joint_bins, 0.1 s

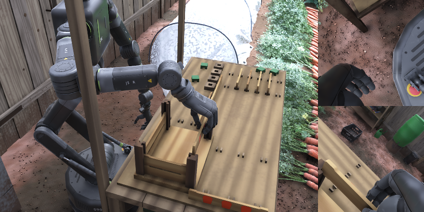R joints 90 77 -84 82 84 -57 10, 521 -520 1041, 3 2 -100, 100 -5 3, 3, tips 15 37 124, 21 57 125, 3 53 125, -12 51 122, -28 53 109. L joints 22 20 -97 34 66 -25 28, 171 250 411, -65 5 -76, -76 8 65, 42, tips 15 -18 125, 21 -75 125, 4 -75 125, -12 -76 122, -27 -78 109. Torso joints 325. Base. Camera 456 -1317 1672, -8 82 -57, 100 9 -1

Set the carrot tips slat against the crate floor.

125 128 127 128 128 132 128 0 128 128 128 128 128 128 128 128 128 128 128 128 128 128 128 128 128 128 128 128 128 128 110 128 128 128 128 128 128 128 128 128 128 128 128 128 128 128 128 128 128 128
